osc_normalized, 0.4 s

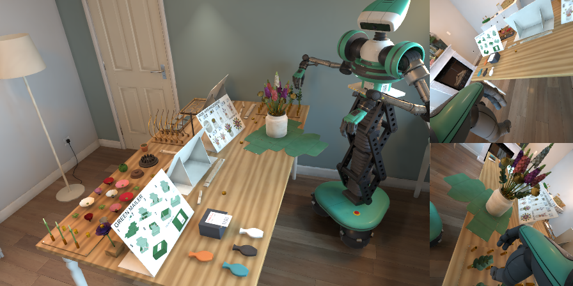R 125 -607 228, 0 -1 -100, 89 46 -1, 42, tips 15 18 125, 24 75 126, 6 76 125, -9 40 66, -21 39 60. L 418 319 325, 0 0 -100, -100 0 0, 28, tips 15 -25 124, 24 -68 126, 6 -69 125, -10 -40 66, -21 -39 60. Base. Camera 1466 1471 1152, -24 -83 -50, -94 32 -9

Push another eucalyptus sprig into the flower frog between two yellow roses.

[0.000, 0.015, -0.258, 0.012, -0.006, 0.000, 0.30, -0.001, 0.036, 0.000, 0.000, -0.026, -0.001, 0.000, -0.022, 0.000, 0.000, 0.000, 0.000, 0.000, 0.000, 0.000, 0.000, 0.000, 0.000, 0.000, 0.000, 0.000, 0.41, 0.000, 0.000, 0.000, 0.000, 0.000, 0.000, 0.000, 0.000, 0.000, 0.000, 0.000, 0.000, 0.000, 0.000, 0.000, 0.000, 0.000, 0.000]
